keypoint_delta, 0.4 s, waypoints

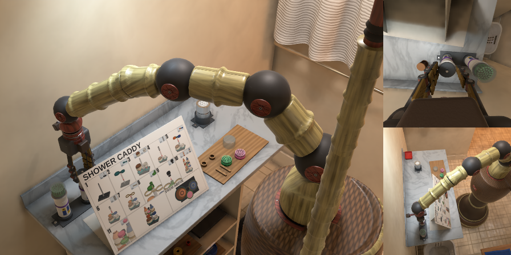R -363 1220 1099, 1 100 -1, -60 0 -80, 50. Base. Camera 1370, 0 68 74, 100 -1 0

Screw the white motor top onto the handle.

R501510500495501496501500503 B500500500
